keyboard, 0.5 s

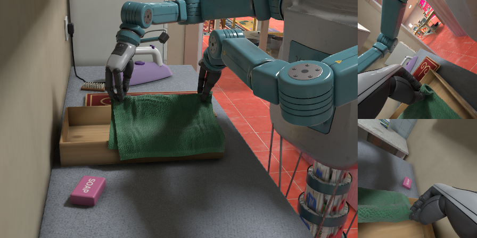R -141 394 1053, 0 100 0, -47 0 -88, 1, tips 15 36 125, 22 51 126, 5 53 126. L 81 395 1093, -19 97 16, 15 19 -97, 0, tips 15 -38 125, 22 -52 126, 8 -52 126. Base. Camera 1404, 1 40 92, 100 -4 0

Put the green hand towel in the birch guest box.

R> a13 f57 w69 x1 L> a13 f57 w70 i3 j3
